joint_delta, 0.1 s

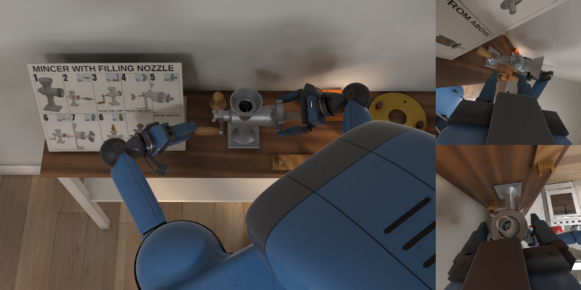R joints 12 10 95 52 -96 99, 535 -134 139, 22 75 -62, -97 22 -8, 94. L joints 17 8 95 66 -95 4, 532 144 170, 28 -86 -42, -1 -44 90, 45. Torso joints 696. Base. Camera -56 197 1424, 39 -9 -92, -21 -98 1

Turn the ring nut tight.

R540502406650525408500 L500500499500500500500 B500500500
